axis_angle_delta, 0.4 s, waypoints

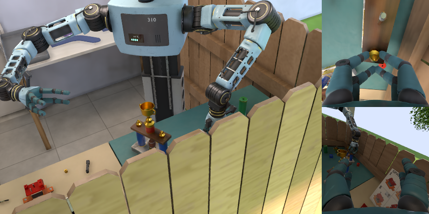R 542 -227 388, 16 98 -7, 93 -13 35, 112, tips 19 -66 131, 19 66 131, -19 66 131, -19 -66 131. L 410 326 154, 0 0 -100, 70 72 0, 17, tips 20 14 130, 19 -19 130, -19 -4 128, -19 5 127. Base. Camera 1304 374 1035, -75 -22 -62, -22 97 -8

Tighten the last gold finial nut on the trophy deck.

right position: 0.0 0.0 0.0
left position: -0.3 -0.2 0.1; rotation: 0.02 0.01 -1.00 10.1; gripper: 0.2; thumb: -0.1 -3.0 -1.8; index: -0.1 4.5 -3.2; middle: 0.0 3.3 -2.9; ring: 0.0 -3.3 -2.9
base: 0.0 0.0 0.0
